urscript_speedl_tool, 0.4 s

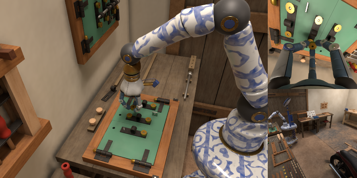R -12 650 676, 1 100 0, -46 1 -89, 19, tips 0 -18 146, 16 9 147, -15 8 146. Base. Camera 1557, -1 64 77, 100 1 0

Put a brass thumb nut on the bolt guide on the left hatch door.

speedl(in_tool([-0.019, 0.159, 0.063, 0.00, 0.00, -0.10]), a=5)
rq_move(247)
set_thumb([0.000, 0.000, 0.000])
set_index([-0.002, 0.000, -0.002])
set_middle([0.005, -0.002, -0.002])
set_base([0.000, 0.000, 0.000])
